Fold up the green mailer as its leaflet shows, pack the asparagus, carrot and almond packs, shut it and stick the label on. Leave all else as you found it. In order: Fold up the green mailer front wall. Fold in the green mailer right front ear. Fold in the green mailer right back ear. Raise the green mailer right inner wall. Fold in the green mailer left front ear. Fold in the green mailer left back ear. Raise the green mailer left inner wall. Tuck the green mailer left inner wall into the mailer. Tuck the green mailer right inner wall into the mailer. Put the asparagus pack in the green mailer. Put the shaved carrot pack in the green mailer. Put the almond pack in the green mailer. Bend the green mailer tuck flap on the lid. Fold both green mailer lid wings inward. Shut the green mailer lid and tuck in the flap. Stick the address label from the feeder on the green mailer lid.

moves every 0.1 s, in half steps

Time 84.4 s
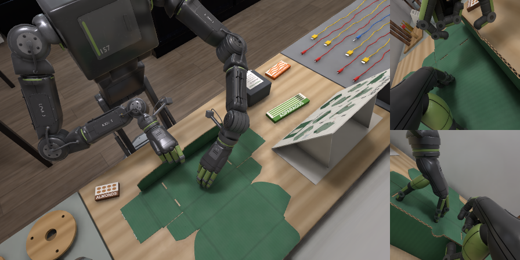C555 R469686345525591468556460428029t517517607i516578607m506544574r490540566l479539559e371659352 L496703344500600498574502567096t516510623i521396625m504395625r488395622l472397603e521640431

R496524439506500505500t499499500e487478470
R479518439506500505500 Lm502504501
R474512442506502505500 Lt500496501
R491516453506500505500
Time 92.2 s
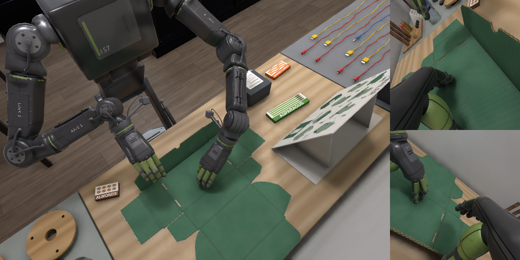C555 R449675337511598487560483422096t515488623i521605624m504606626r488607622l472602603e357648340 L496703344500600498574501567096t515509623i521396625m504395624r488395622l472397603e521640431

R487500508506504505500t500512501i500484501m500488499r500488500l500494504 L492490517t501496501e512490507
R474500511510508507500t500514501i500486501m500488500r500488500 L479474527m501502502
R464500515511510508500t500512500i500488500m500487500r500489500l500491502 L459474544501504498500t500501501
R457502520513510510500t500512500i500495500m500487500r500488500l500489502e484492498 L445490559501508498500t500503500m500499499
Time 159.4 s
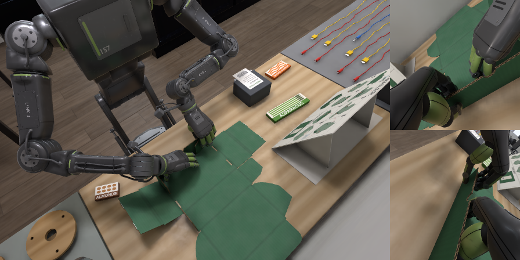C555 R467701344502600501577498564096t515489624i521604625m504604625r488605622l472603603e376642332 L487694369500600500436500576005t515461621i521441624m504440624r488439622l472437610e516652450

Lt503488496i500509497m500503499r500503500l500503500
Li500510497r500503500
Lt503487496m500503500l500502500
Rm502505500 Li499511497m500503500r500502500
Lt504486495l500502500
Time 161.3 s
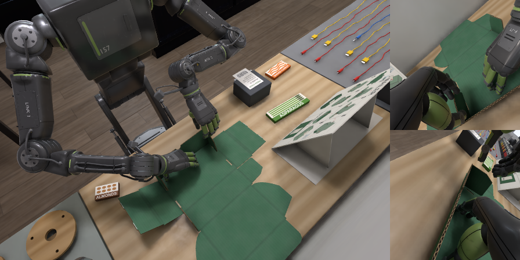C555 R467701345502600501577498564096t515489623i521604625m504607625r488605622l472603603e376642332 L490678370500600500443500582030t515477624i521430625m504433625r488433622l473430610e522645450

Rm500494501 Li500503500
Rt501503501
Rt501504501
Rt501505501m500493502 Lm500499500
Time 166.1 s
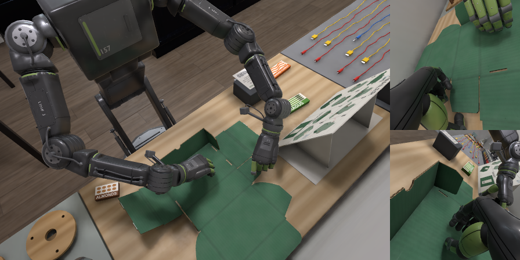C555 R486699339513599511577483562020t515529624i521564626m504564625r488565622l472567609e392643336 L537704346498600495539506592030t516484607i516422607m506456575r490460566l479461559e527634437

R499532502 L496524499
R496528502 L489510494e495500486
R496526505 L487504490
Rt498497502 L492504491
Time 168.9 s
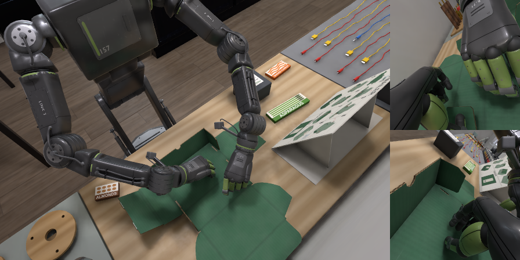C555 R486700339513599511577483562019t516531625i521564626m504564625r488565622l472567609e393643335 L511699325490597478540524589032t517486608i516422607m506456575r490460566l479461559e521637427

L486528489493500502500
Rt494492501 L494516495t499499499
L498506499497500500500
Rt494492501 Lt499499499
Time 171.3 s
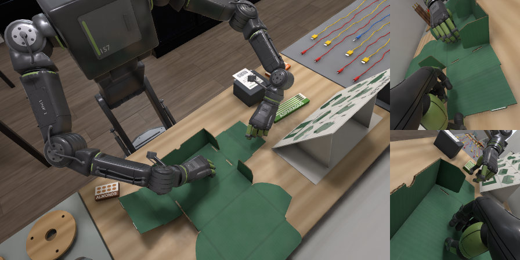C555 R486700339513599511577483562021t515529624i521564626m504564625r488565622l472567609e393643336 L540700379495600493560509579030t516484607i516422607m506456575r490460566l479461559e534629464

Rt493493501
L500498497
hold
Rt493494502
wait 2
L500502497
hold
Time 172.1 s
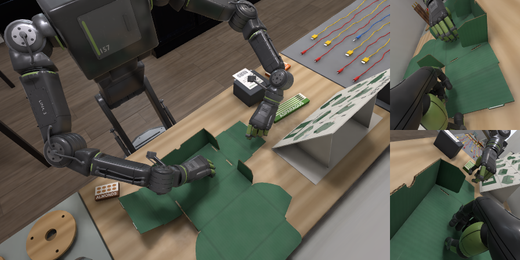C555 R486700339513599510577483562020t515530625i521564626m504564625r488565622l472567609e393643335 L540700379495600493560509579030t516484607i516422607m506456575r490460566l479461559e534629464

hold
L501500498
Rt494494500
L500510497503500500500
L498530496505500496500
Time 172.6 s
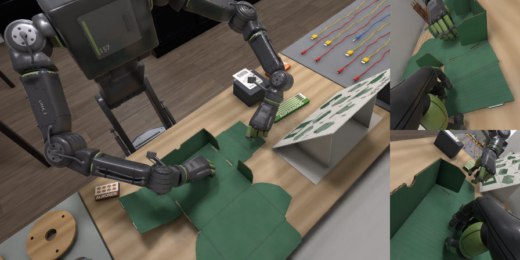C555 R486700339513599510577484562020t515530624i521564626m504564625r488565622l472567609e393643336 L540702379496600494560507579030t516484607i516422607m506456575r490460566l479461559e534629464

L499538494506500495500
L498532496
R496526502t495494502 L495518494
L487508490
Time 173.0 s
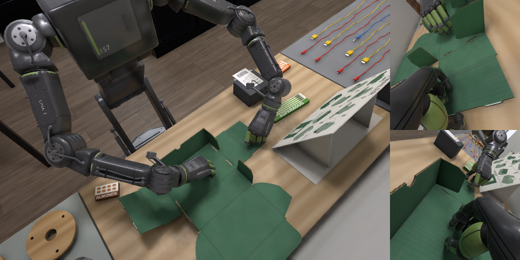C555 R486700339513599510577484562020t515530624i521564626m504564625r488565622l472567609e393643336 L539707378498600496560505580029t516484607i516422607m506456575r490460566l479461559e532632460

L487506490
hold
L492504497495500506500
L494498498484500515500
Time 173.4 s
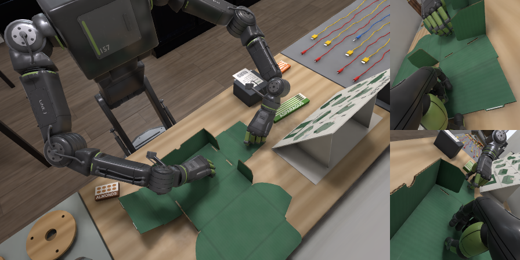C555 R486700339513599510577484562020t515529624i521564626m504564625r488565622l472567609e393643336 L538707377495600493560508580031t515485607i516422607m506456575r490460566l479461559e532632460

Rt496494501 L496494499475502519500e490516513
L497492498474502521500
L498490499474500521500t501499500
Rt496495501 L498486499477498517500
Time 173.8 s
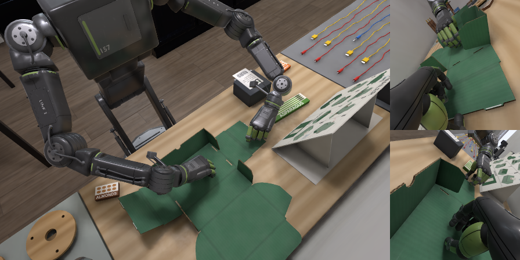C555 R487700339513599510577484562020t516529624i521564626m504564625r488565622l472567609e393643336 L538705378482595475557531576031t516485607i516422607m506456575r490460566l479461559e530636463

L497480498482496514500
L496474495486496512500
L493472492488496509500t501498499
L489472492492498507500
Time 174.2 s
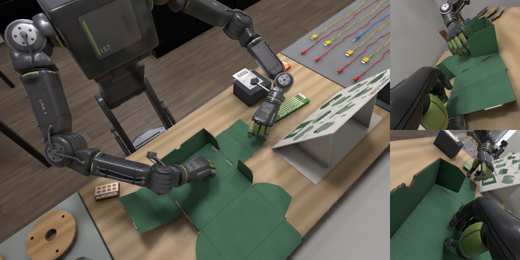C555 R487700339513599510577484562020t516529624i521564626m504564625r488565622l472567609e393643335 L538700377476591466553542574031t516485607i516422607m506456575r490460566l479461559e529637466

L486472489
L484474488t501497499
L482476487
Rt496496502 L481478485
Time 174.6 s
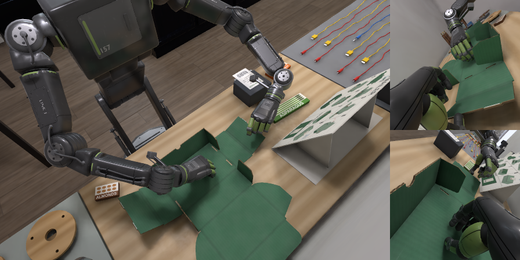C555 R487700339513599510577484562020t516529624i521564626m504564625r488565622l472567609e393643335 L537694376476590465552543574030t515484607i516422607m506456575r490460566l479461559e530636468

L482484487
L487492490499500502500
hold
hold
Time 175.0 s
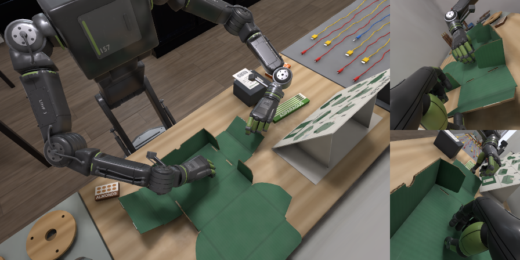C555 R486700339513599510577484562019t516530625i521564626m504564625r488565622l472567609e393643335 L536692375476590465552543574029t516483607i516422607m506456575r490460566l479461559e530635469

hold
L493496492488496509500e495510504
Rt496495500 L492490491477492517500t502500500e487520508
L492490491474492521500t501500500
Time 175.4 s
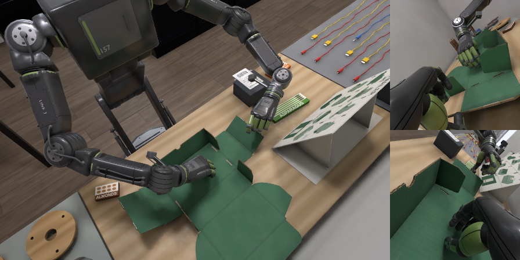C555 R486700339513599510577484562020t516530625i521564626m504564625r488565622l472567609e393643335 L535690374470584455546554571029t516483606i516422607m506456575r490460566l479461559e529637470

L492490491477492523500
Rt496495501 L494492491482490527500e471542495
L494496491485490529500t500501500e466546489
Rt496495501 L494498491487490528500e467540487
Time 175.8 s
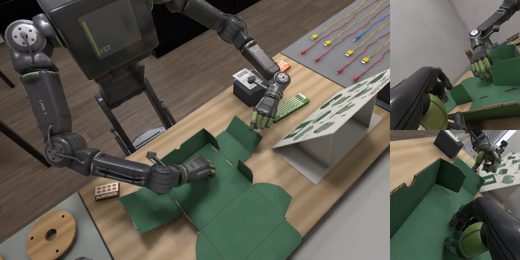C555 R486700339513599510577484562020t515530624i521564626m504564625r488565622l472567609e393643335 L535688373459571443529570566029t517483606i516422607m506456575r490460566l479461559e524644469

L493498490489492524500e470534487
L493502492494494515500
Lt499502501
Rt497495502
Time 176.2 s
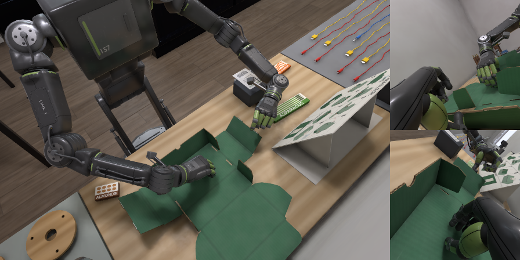C555 R486700339513599510577484562020t515529624i521564626m504564625r488565622l472567609e393643335 L534687373456565438520574564028t517483606i516422607m506456575r490460566l479461559e520648468

L493504492499500502500t499503501
hold
L492502491
L484484485498500503500e488510503
Rt497495501 L474464478496498505500e486512509
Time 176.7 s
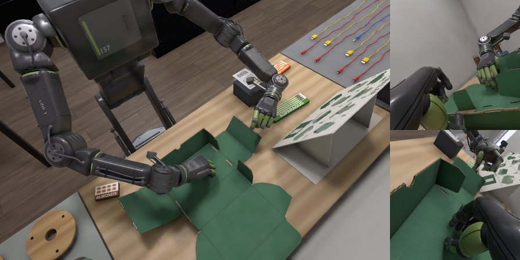C555 R486700339513599510577484562020t516529625i521564626m504564625r488565622l472567609e393643335 L533685372455564438520575564031t515485607i516422607m506456575r490460566l479461559e519649469

L463450469501502496500t500501500
L455448466508508483500
L449454464510514477500
L446464462509518474500t501500500
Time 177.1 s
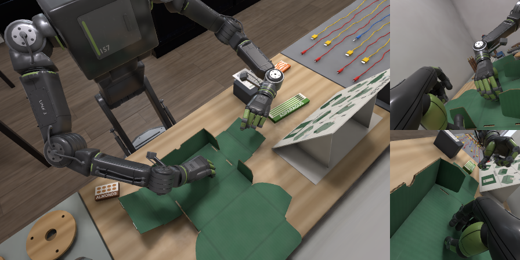C555 R486700339513599510577484562019t516530624i521564626m504564625r488565622l472567609e393643335 L524675365458571443530570565031t515486607i516422607m506456575r490460566l479461559e521646470

L448472463511518473500t501499500
Rt496494501 L449480464515518474500
Rt496493501 L448486463519516474500
L455490466523514477500e529464452
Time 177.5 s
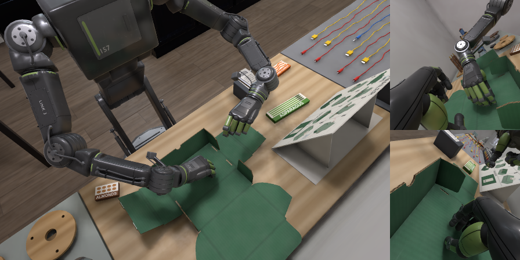C555 R486700339513599510577484562019t516530624i521564626m504564625r488565622l472567609e393643335 L512671357467584458552554566031t516485607i516422607m506456575r490460566l479461559e527640463

L496492499526514479500
L541490536526514479500
L563486553523514480500
L565486550523512477500t500496499i501506500
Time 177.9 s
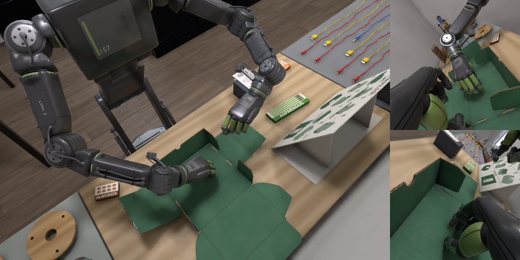C555 R486700339513599510577483562019t516530624i521564626m504564625r488565622l472567609e393643335 L518669363478595477566532568030t516485607i516422607m506456575r490460566l479461559e533631460

L551496506519510474500t500496500i500502500
L534512455516508472500t500493499i501507499m500500498r500500498l500500499
L518524420513506470500i500505501m500500499r500500501l500500501
L510534407513504467500r500500501
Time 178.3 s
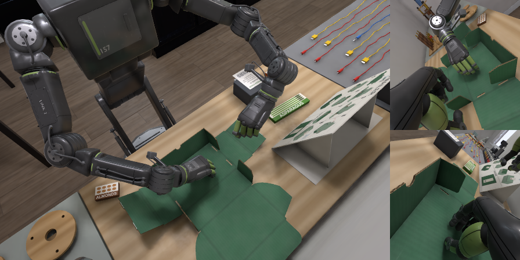C555 R487700339513599510577484562020t516529624i521564626m504564625r488565622l472567609e393643335 L528671357497600491575508566021t516478606i517428607m506456573r490460565l479461559e534626447

L503544407511502466500i500503501m500500501r500500501l500500501
L500548414510502467500
L498546426507502470500t501498500
L498538443505500476500t501497499i501506498m500500499r500500499l501500499
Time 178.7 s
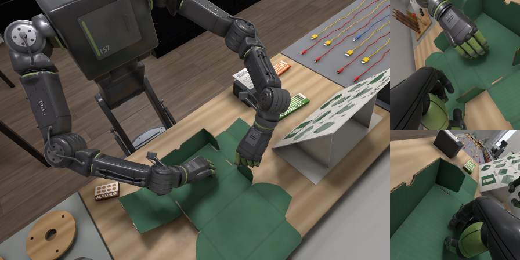C555 R486700339513599511577483562019t516530624i521564626m504564625r488565622l472567609e393643335 L530681339521598499575484564018t516477606i517431608m506456574r490460566l478461560e527625425

Rt495493502 L497522468502500487500t501491498i502511496m500500497r500500497l501500497
L498508489499500494500t500499500i500502499m500501500r500500499l501500500
Li499496501m500500501r500500501l500500501
Li499493502m500500502
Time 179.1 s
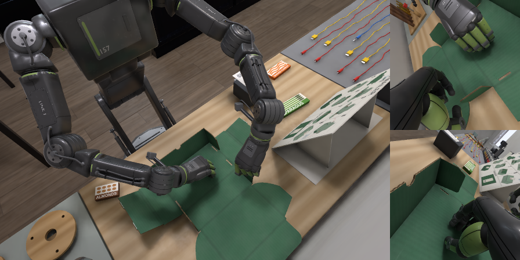C555 R486700339513599511577483562019t516530624i521564626m504564625r488565622l472567609e393643335 L530684335528596500574479564011t517473606i518435606m506457573r490460565l479461559e524625420

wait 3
Rt495492501
hold
hold
L503492525498498513500t498509501i498490500e518498529
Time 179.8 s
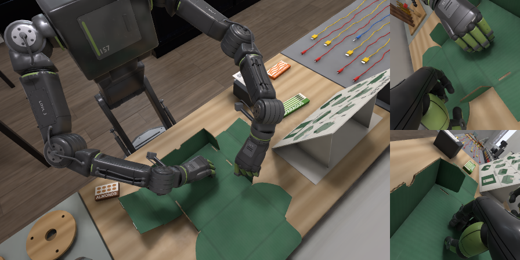C555 R486700339513599511577483562019t516530624i521564626m504564625r488565622l472567609e393643335 L530684335527596500574479564015t517474606i517432607m506457574r490460566l479461560e524625420

L507482550495494524500
L512478567491492531500t499508501i499492500
Rt495491502 L514478574491492536500
L518488582489492534500
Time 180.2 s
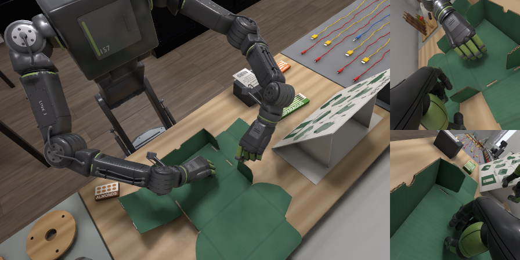C555 R486700339513599511577483562020t516530624i521564626m504564625r488565622l472567609e393643335 L531680348506600495573499569029t515483607i516422607m506457574r490460566l479461560e531627436

L521502589487490533500
L526522592484488528500
L531538591480486523500
L532550587480486520500
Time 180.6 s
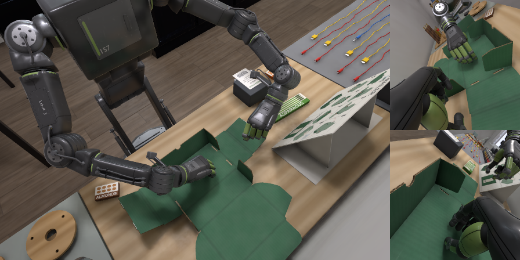C555 R487700339513599511577483562020t516529624i521564626m504564625r488565622l472567609e393643335 L535684368486597482564523573029t516484607i516422607m506457574r490460566l479461560e532633459

L528558576481486518500
Rt495493501 L517564548484490515500
L504566518486492512500
L491552496488496509500e481528488
